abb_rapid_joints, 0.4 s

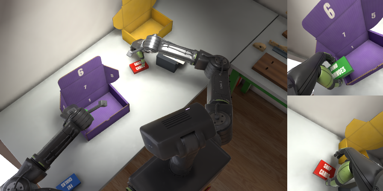R joints 71 53 -67 87 52 -70 47, 604 -335 74, 0 0 -100, 98 -22 0, 80, tips 15 -1 125, 24 94 125, 6 95 125, -10 41 66, -22 39 60. L joints 91 40 -85 119 57 -86 77, 475 104 134, 0 1 -100, -100 4 0, 50, tips 15 -13 125, 23 -79 125, 6 -79 125, -10 -43 56, -22 -42 50. Torso joints 282. Base. Camera -113 264 1234, 39 -35 -85, -66 -75 0
T_ROB_R: MoveAbsJ [70.6,52.7,-66.5,87.1,51.6,-70.4,46.8], vmax, fine, tool0;
T_ROB_R: g_MoveTo 80.3;
T_ROB_R: Set_thumb [14.9,-0.8,124.7];
T_ROB_R: Set_index [23.7,94.2,125.5];
T_ROB_R: Set_middle [6.2,94.8,125.3];
T_ROB_R: Set_ring [-10.3,40.7,65.6];
T_ROB_R: Set_little [-21.5,38.9,60.1];
T_ROB_L: MoveAbsJ [91.2,39.7,-85.3,119.1,57.5,-86.1,76.8], vmax, fine, tool0;
T_ROB_L: g_MoveTo 50.5;
T_ROB_L: Set_thumb [15.1,-13.4,124.5];
T_ROB_L: Set_index [23.4,-78.9,125.1];
T_ROB_L: Set_middle [6.2,-78.7,125.2];
T_ROB_L: Set_ring [-10.1,-43.3,55.7];
T_ROB_L: Set_little [-22.0,-41.9,50.5];
Set_torso [282.2];
Set_base [0.0,0.0,0.0];

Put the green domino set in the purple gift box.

T_ROB_R: MoveAbsJ [70.6,52.8,-66.5,87.3,51.6,-70.5,46.8], vmax, fine, tool0;
T_ROB_R: g_MoveTo 80.5;
T_ROB_R: Set_index [23.6,94.3,125.4];
T_ROB_R: Set_middle [6.2,94.4,125.3];
T_ROB_R: Set_ring [-10.4,40.7,65.6];
T_ROB_R: Set_little [-21.2,38.9,60.2];
T_ROB_L: MoveAbsJ [91.6,22.0,-86.4,105.6,56.0,-88.5,81.5], vmax, fine, tool0;
T_ROB_L: g_MoveTo 35.8;
T_ROB_L: Set_thumb [16.3,-27.4,122.3];
T_ROB_L: Set_index [22.8,-72.6,124.4];
T_ROB_L: Set_middle [6.0,-71.3,123.1];
T_ROB_L: Set_ring [-10.4,-42.7,56.0];
T_ROB_L: Set_little [-21.4,-41.5,50.8];
